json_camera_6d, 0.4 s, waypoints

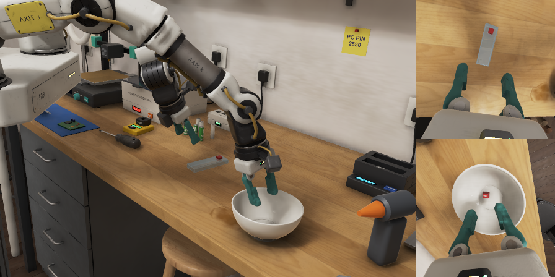R 113 112 845, 26 90 34, -79 40 -47, 32. L -56 -12 1094, 33 73 59, 59 33 -74, 61. Camera 510, 5 -93 -37
{"right": {"position": [0.113, 0.112, 0.845], "rotation": [0.563, 0.146, -0.814, -0.786, 0.400, -0.472], "gripper": 0.032}, "left": {"position": [-0.056, -0.012, 1.094], "rotation": [0.736, -0.596, 0.323, 0.589, 0.327, -0.739], "gripper": 0.061}}

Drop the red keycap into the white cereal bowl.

{"right": {"position": [0.109, 0.063, 0.826], "rotation": [0.564, 0.151, -0.812, -0.787, 0.396, -0.473], "gripper": 0.061}, "left": {"position": [-0.057, -0.012, 1.093], "rotation": [0.735, -0.597, 0.323, 0.589, 0.325, -0.740], "gripper": 0.061}}
